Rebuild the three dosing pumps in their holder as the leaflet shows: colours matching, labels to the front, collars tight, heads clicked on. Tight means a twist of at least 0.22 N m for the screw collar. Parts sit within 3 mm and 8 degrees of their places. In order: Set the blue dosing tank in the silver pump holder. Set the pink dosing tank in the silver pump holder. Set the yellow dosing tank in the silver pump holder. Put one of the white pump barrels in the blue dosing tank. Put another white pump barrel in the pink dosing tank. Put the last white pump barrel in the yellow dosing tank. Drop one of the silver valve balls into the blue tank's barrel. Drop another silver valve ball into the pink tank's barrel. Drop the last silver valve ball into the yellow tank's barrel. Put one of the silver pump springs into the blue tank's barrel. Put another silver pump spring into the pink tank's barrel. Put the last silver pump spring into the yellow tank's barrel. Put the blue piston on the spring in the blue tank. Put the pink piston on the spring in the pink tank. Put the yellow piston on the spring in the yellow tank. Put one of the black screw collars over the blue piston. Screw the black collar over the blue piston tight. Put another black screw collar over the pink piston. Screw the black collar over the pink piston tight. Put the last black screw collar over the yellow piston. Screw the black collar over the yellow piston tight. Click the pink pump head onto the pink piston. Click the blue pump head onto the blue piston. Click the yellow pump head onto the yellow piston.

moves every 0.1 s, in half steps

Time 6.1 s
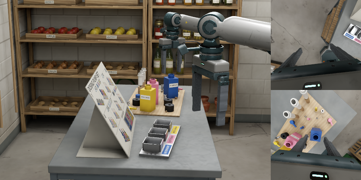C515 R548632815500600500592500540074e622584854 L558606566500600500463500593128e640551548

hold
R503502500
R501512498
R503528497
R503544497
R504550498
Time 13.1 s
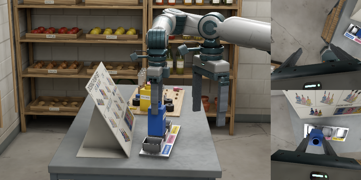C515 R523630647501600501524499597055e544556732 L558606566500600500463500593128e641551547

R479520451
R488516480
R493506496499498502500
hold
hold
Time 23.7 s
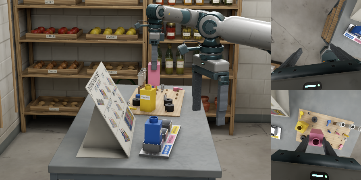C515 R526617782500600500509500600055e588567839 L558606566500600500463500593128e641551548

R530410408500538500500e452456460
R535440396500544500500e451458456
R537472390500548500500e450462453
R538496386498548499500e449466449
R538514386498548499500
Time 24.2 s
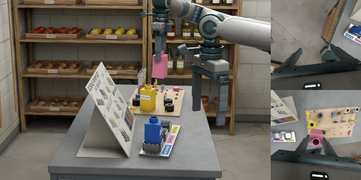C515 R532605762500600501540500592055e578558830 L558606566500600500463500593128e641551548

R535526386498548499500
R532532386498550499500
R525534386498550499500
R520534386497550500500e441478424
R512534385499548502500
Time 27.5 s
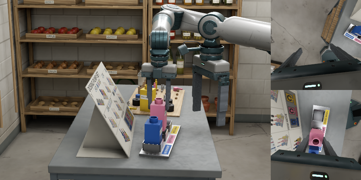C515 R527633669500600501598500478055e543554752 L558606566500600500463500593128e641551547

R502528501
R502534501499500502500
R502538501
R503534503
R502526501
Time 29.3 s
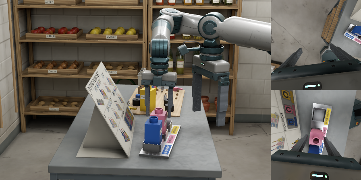C515 R527641669500600500598500478073e542558752 L558606566500600500463500593128e641551547

R500414528500502500500e509454523
R496424561500504500500e512458554
R495452597500508500500
R491478623500510500500
R489490634498510499500
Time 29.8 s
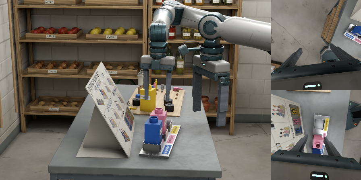C515 R525628685499600500597501474073e544550766 L558606566500600500463500593128e641551547

R490494637500510497500
R489496634501510498500
R491496633503510500500e535508608
R491496633502510501500e541508607
R491496633500510500500e545510602
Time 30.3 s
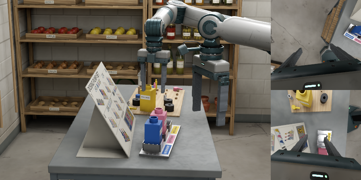C515 R522628711500600500595500468073e551552791 L558606566500600500463500593128e641551547

R492496634501510498500
R491496633501510498500
R491498633501510498500
R491498633500510500500
R491498633502510501500
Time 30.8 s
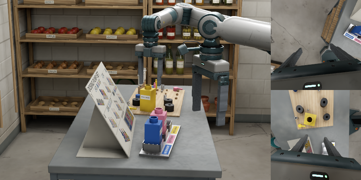C515 R519627742500600499592500460073e563557813 L558606566500600500463500593128e641551548

R491502623502510501500e553518568
R493508609503508500500
R494514579
R499518548501504498500
R499514523
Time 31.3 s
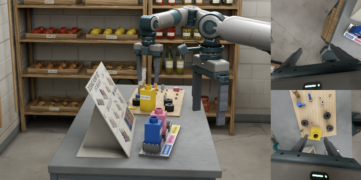C515 R518630759500600500590500456073e572561825 L558606566500600500463500593128e641551548

hold
R503500503502500501500
hold
hold
hold
hold
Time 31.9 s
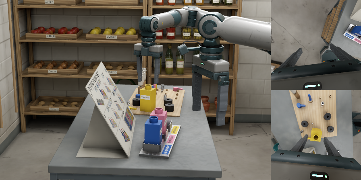C515 R518631761500600500590500456073e573562826 L558606566500600500463500593128e641551548

R503498497
R504498495
hold
hold
hold
R503508497
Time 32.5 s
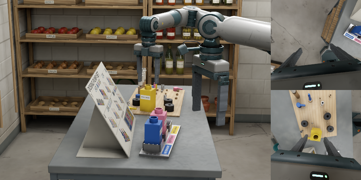C515 R518631760500600500590500456073e573561826 L558606566500600500463500593128e641551548

R503522497
R503540497
R503552500
R503550500
R503544500
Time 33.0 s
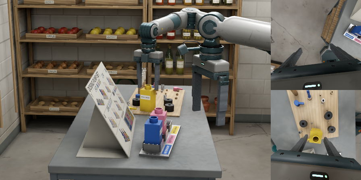C515 R518639760500600501590500456073e572564825 L558606566500600500463500593128e641551548

R503532500
R503524500
hold
R503506500
R503500500
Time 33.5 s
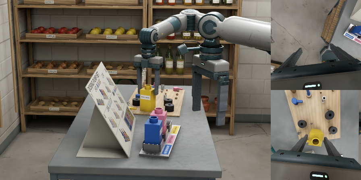C515 R518644760500600500590500456073e572566825 L558606566500600500463500593128e641551548

hold
R503498500500500500460
R503498500500500500460
R503498500500500500460
R503498500500500500490
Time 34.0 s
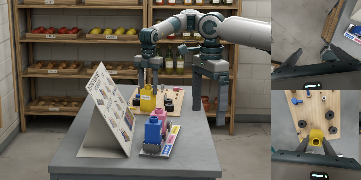C515 R518644760500600500590500456055e572566825 L558606566500600500463500593128e641551548

R503498500500500500490
R503498500500500500490
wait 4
R502486494500496500500
R504476485500490500500
R507468470499478502500
R512468455499466502500e478480474
R514472446500458500500e473476467
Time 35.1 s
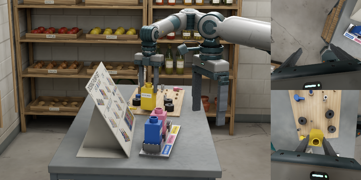C515 R519640756500600500594500465055e570564824 L558606566500600500463500593128e641551548

R515476442500454500500
R515480442500454500500
R515482442500454500500
R515482442500454500500
R516484440500454500500
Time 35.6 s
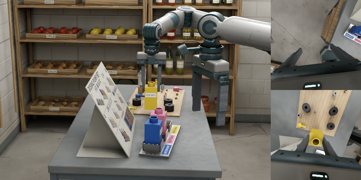C515 R521637744500600500600500498055e565561817 L558606566500600500463500593128e641551548

R517484442500454500500
R516484440498454499500
R515484442498454499500
R515484442498454499500
R516484443500452500500e472486453
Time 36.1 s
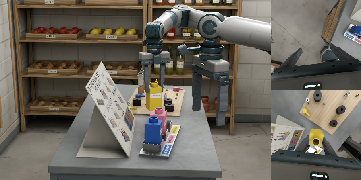C515 R524634731501600500595499532055e559559809 L558606566500600500463500593128e641551548

R515484442499452502500e475482455
R516484440499454502500
R515484442499454502500
R516484440500454500500
R515484442500454500500
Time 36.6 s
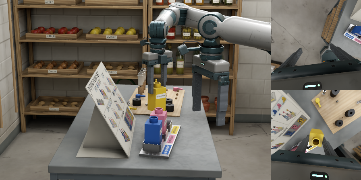C515 R527631720500600500581500559055e555555800 L558606566500600500463500593128e641551548

R515484442500454500500
R515486442500454500500
R515486442500454500500
R515488442500454500500
R515492442499454502500
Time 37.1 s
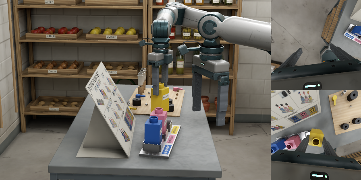C515 R530628707500600500553500585055e550554789 L558606566500600500463500593128e641551548

R515496442497454500500e481496445
R514506446497456500500
R513514453500462500500
R510522466500472500500
R508524478500482500500
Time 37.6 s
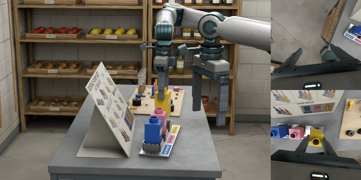C515 R532630696500600500526500597055e547554780 L558606566500600500463500593128e641551547

R505518491
hold
hold
hold
hold
hold
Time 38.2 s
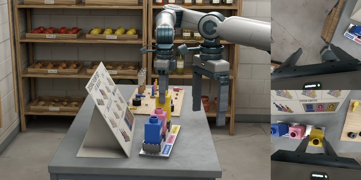C515 R533633695500600500522500597055e546556778 L558606566500600500463500593128e641551547

hold
R502498501
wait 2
R502506501500498500500
R502516501
R502524501
R502528501
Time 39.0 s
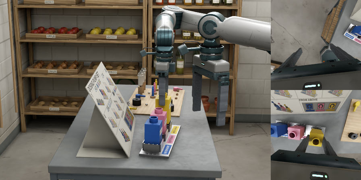C515 R532636695501600500521500598055e546557778 L558606566500600500463500593128e641551547

R502534501
R503538503
R503534503
R502526501
hold
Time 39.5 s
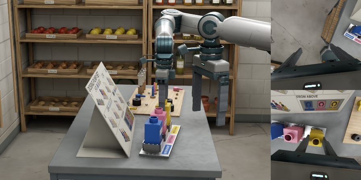C515 R532643695500600500521500598055e545561778 L558606566500600500463500593128e641551547

R503506500
hold
hold
hold
hold
R502498501500500500518
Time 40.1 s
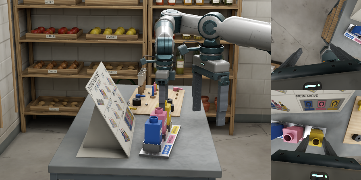C515 R532643695500600500521500598055e545562778 L558606566500600500463500593128e641551547

hold
hold
hold
R502488501
R502468501e503478497
R501442511
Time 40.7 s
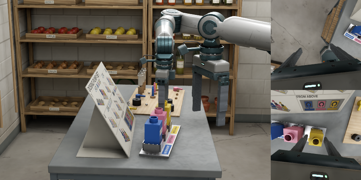C515 R532642695500600500521500598073e545560778 L558606566500600500463500593128e641551547

R498418527500504500500
R493420559500508500500
R486444595500516500500
R480474624500520500465
R477492640500524500500e548510611
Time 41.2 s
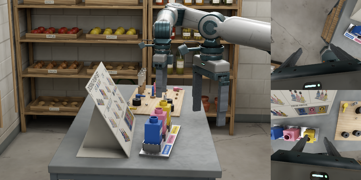C515 R531629705500600500527500596073e551555791 L558606566500600500463500593128e641551547

R476498644500524500500
R476500644501524498500
R477500643501524498500
R477500643503524500500
R477500643502524501500e563520584
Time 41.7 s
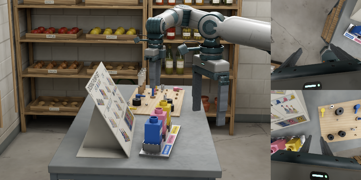C515 R524629738500600499545500589038e563560814 L558606566500600500463500593128e641551548

R477500643502524501500e564516577
R477500643500524500500
R476498641500524500500
R477500643503524500500
R477500643503524500500
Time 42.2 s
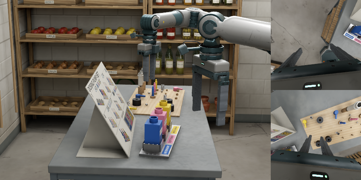C515 R519629768500600499560501580038e577564830 L558606566500600500463500593128e641551548

R477500643502524501500
R479500641502524501500
R479498641502524501500
R479500641503524500500
R477498637502522501500
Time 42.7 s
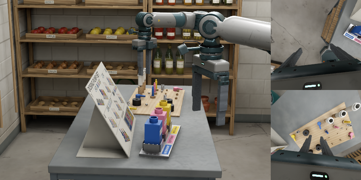C515 R514630795500600499572500570038e588569839 L558606566500600500463500593128e641551548

R478498630502522501500
R481498610502518501500
R487498581502514501500
R493498549
hold
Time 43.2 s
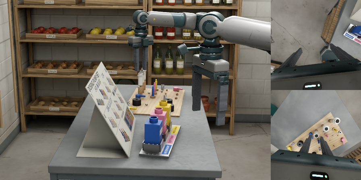C515 R509630819500600499581500559038e591571841 L558606566500600500463500593128e641551548

hold
hold
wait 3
R503496497
hold
hold
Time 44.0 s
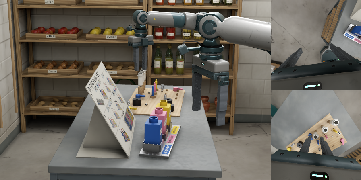C515 R509630820500600499581500559038e592571841 L558606566500600500463500593128e641551548

R504504495
R504512495
R503522497
R503524497
R504522498
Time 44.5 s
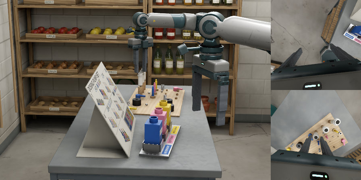C515 R509633820500600499581500559038e592571841 L558606566500600500463500593128e641551548

R504518498
R503510500
hold
R501500498
hold
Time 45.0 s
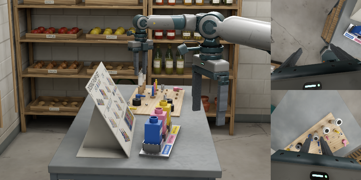C515 R509636820500600499581500559038e592572842 L558606566500600500463500593128e641551548

R504498498502500501462
hold
hold
hold
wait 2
R501476498e491488492
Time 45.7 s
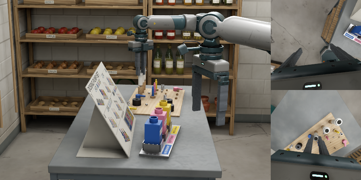C515 R509636820500600500581500559022e592572842 L558606566500600500463500593128e641551548

R501452498e491482492
R501414498
R505392491
R506396455
R509420414
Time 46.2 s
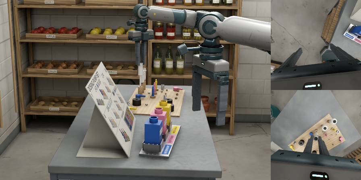C515 R509621818499600500581501559022e591568841 L558606566500600500463500593128e641551548

R510450378
R510466363
R511476358
R514480358e449468458
R514480358498500499500
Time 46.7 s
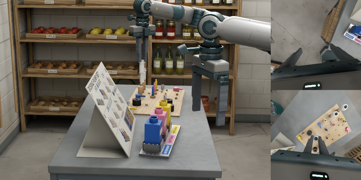C515 R511613791499600501581500559022e582563834 L558606566500600500463500593128e641551548

R513478357
R513480357
R513480357
R511480358e440464429
R511480358e439464423
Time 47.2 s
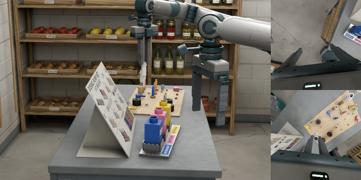C515 R513609761500600501581500559022e571556822 L558606566500600500463500593128e641551548

R511478358e440462416
R513480357e441466412
R513480357e443466406
R511480358e444468399
R511480358e448470394
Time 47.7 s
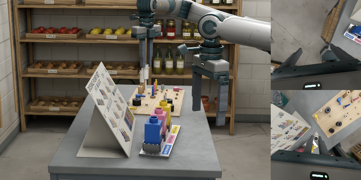C515 R515605731500600501581500559022e559548804 L558606566500600500463500593128e641551548

R511480358e452472389
R511480358e457472383
R511480358e461474379
R513480360e466476375
R513480360e471480372
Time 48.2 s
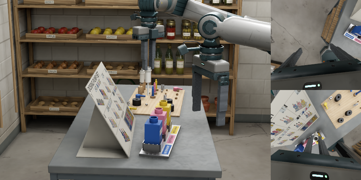C515 R517601701500600501581499559022e550542779 L558606566500600500463500593128e641551548

R513480360e477482369
R510480360e484486367
R510480360e489488363
R510482360e498490362
R510482360
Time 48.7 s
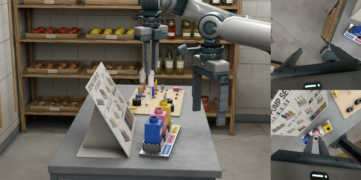C515 R519598675501600501581499559022e547538751 L558606566500600500463500593128e641551547

R512486361
R511500371
R510516386
R507528420
R505530457
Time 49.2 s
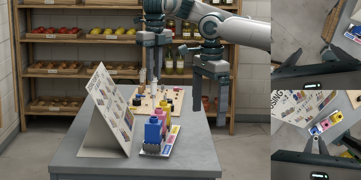C515 R521599645500600501581499559022e550539725 L558606566500600500463500593128e641551547

R502522486
R501510498
hold
hold
hold
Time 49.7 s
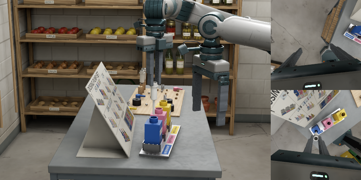C515 R521602643500600500581500559022e550541723 L558606566500600500463500593128e641551547

hold
hold
hold
R501498508
R501498511
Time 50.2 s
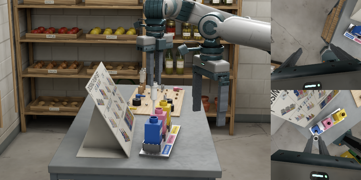C515 R521602643500600500581500559022e550541723 L558606566500600500463500593128e641551547

hold
hold
hold
hold
R504510501
R504524501
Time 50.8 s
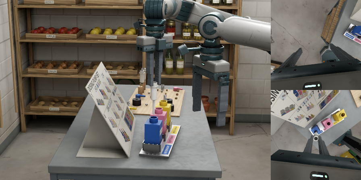C515 R521602644500600500581500559022e549541724 L558606566500600500463500593128e641551547

R504548501
R502566501
R502572504
R502568504
R502556504
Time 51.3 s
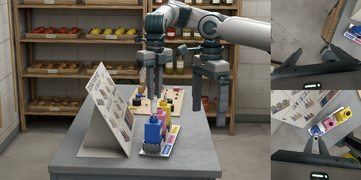C515 R521615643500600500581500559022e547548725 L558606566500600500463500593128e641551547

R502546504
R503544503e495524496
R503548503e495526496
R500550503e495528493
R500550503e495532496
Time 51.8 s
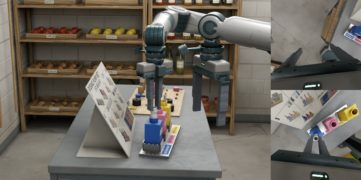C515 R521626643500600500581500559022e546553725 L558606566500600500463500593128e641551547

R500542503e497528495
R503530503
R503514503
R503506503
hold
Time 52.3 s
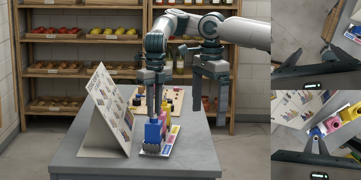C515 R521632643500600500581500559022e545556725 L558606566500600500463500593128e641551547

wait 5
R502500501
hold
hold
R500500503500500500516
hold
hold
hold
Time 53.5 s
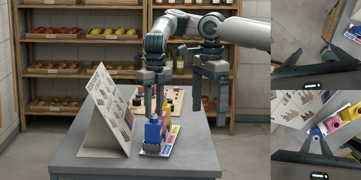C515 R521632643500600500581500559038e545556725 L558606566500600500463500593128e641551547

R502486504
R503468505
R501454527
R500448565
R498458605
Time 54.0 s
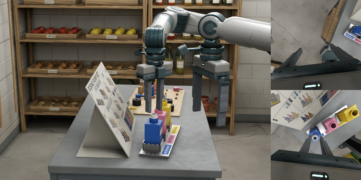C515 R521627645500600500581500559038e545553729 L558606566500600500463500593128e641551547

R495474631
R494488641
R495498644e499496632
R495504644
R496504642
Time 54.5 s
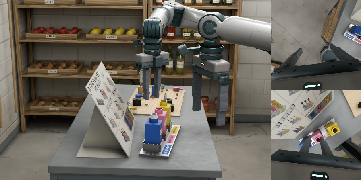C515 R519623675499600500581501559038e544550757 L558606566500600500463500593128e641551547

R497504644
R496504645
R496504645
R495506644e535514618
R496504642e540512611
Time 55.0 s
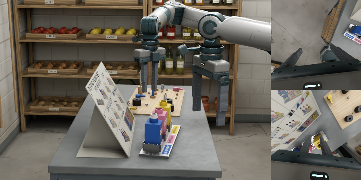C515 R518625705500600500581501559038e549553785 L558606566500600500463500593128e641551547

R497504641e544516607
R497504641e549520606
R496506642e553520602
R496504642
R496504642
